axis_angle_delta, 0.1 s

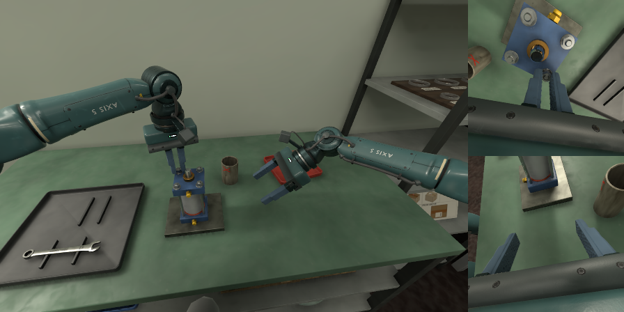R 493 -139 94, -1 77 -64, 100 0 -1, 85. L 523 81 165, -1 2 -100, -29 96 2, 13. Base. Camera 115 -11 501, 79 -10 -61, -13 -99 0

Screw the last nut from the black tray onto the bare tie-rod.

right position: 0.0 0.0 0.0
left position: 0.0 -0.2 0.0; rotation: -0.01 0.02 -1.00 31.5; gripper: 1.0
